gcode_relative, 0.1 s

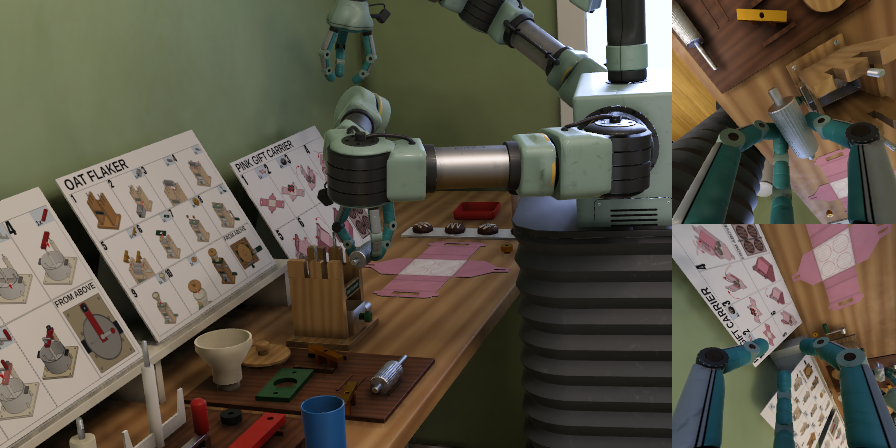R 574 -300 421, 23 -3 -97, -42 90 -13, 42, tips 0 -29 147, 25 15 147, -25 15 147. L 448 72 160, 0 0 -100, 99 -13 0, 19, tips 0 35 147, 9 -6 144, -3 -6 145. Base. Camera 17 1798 670, 27 -93 -25, -96 -25 -9

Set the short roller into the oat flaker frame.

T1 G91 G1 X0.0 Y0.0 Z0.0 A0.0 B0.0 C0.0 S41.5
T2 G91 G1 X16.1 Y-5.2 Z14.0 A0.0 B0.0 C0.0 S4.4
